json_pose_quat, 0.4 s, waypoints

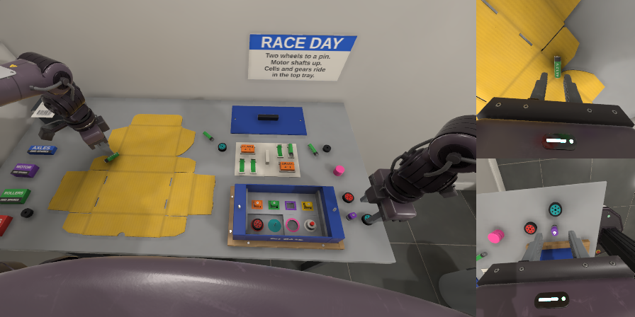R 364 -309 84, 0 0 -100, -100 -9 0, 46. L 482 482 62, 0 0 -100, 71 70 0, 29. Base. Head 7 57. Camera 124 9 640, 54 7 -84, 12 -99 0
{"right": {"position": [0.364, -0.309, 0.084], "rotation": [0.002, -0.738, 0.674, 0.000], "gripper": 0.046}, "left": {"position": [0.482, 0.482, 0.062], "rotation": [0.000, -0.387, -0.922, -0.002], "gripper": 0.029}, "base": [0.000, 0.000, 0.000], "head": [0.121, 0.994]}

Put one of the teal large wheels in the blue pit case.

{"right": {"position": [0.364, -0.344, 0.058], "rotation": [-0.001, -0.739, 0.674, 0.001]}, "left": {"position": [0.480, 0.488, 0.061], "rotation": [0.001, -0.363, -0.932, -0.002]}, "base": [0.001, 0.000, 0.000]}
